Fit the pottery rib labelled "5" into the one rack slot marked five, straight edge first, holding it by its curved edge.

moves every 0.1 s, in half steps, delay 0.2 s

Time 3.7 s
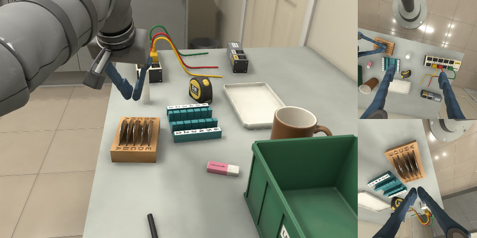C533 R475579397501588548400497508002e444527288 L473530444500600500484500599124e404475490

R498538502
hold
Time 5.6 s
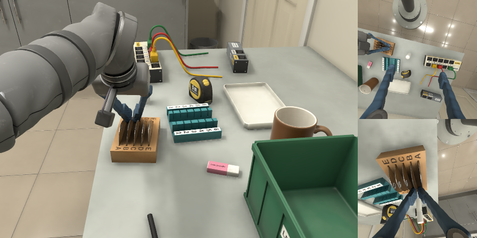C533 R474591395500586550400500501002e440530286 L473530444500600500484500599124e404475490

hold
R500502500500500500500
hold
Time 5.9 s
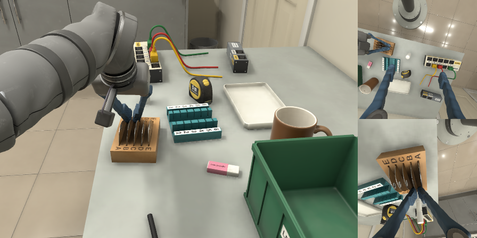C533 R474591395500587550400500501001e441530286 L473530444500600500484500599124e404475490

hold
hold
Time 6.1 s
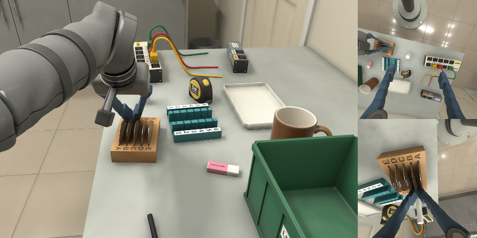C533 R474591395500587550400500501000e441530286 L473530444500600500484500599124e404475490

hold
R500492500
R500480500
R500466500
